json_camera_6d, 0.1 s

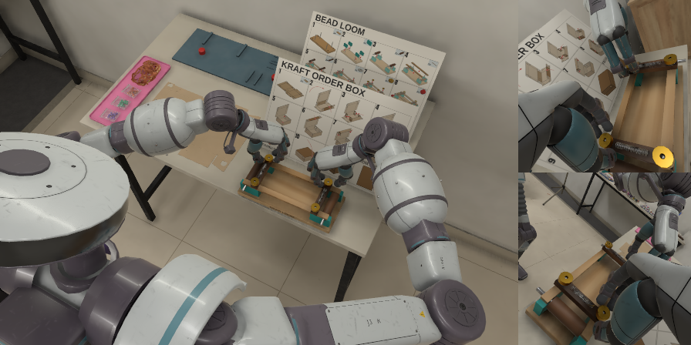R 199 23 1350, 5 52 85, -97 -19 17, 27, tips 21 34 153, 34 81 155, 9 82 155. L 27 -47 1405, 4 53 85, -97 22 -9, 27, tips 21 -34 153, 34 -82 154, 9 -82 154. Base. Camera 2068, -5 -53 -85
{"right": {"position": [0.199, 0.023, 1.350], "rotation": [-0.253, 0.832, -0.494, -0.966, -0.193, 0.170], "gripper": 0.027, "thumb": [0.021, 0.034, 0.153], "index": [0.034, 0.081, 0.155], "middle": [0.009, 0.082, 0.155]}, "left": {"position": [0.027, -0.047, 1.405], "rotation": [0.231, 0.819, -0.525, -0.972, 0.217, -0.089], "gripper": 0.027, "thumb": [0.021, -0.034, 0.153], "index": [0.034, -0.082, 0.154], "middle": [0.009, -0.082, 0.154]}, "base": [0.000, 0.000, 0.000]}

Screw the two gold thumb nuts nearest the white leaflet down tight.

{"right": {"position": [0.199, 0.023, 1.350], "rotation": [-0.253, 0.832, -0.494, -0.966, -0.193, 0.170], "gripper": 0.017, "thumb": [0.021, 0.038, 0.153], "index": [0.034, 0.074, 0.155], "middle": [0.009, 0.076, 0.154]}, "left": {"position": [0.027, -0.047, 1.405], "rotation": [0.231, 0.819, -0.524, -0.972, 0.217, -0.089], "gripper": 0.019, "thumb": [0.021, -0.038, 0.153], "index": [0.034, -0.077, 0.154], "middle": [0.009, -0.078, 0.154]}, "base": [0.000, 0.000, 0.000]}
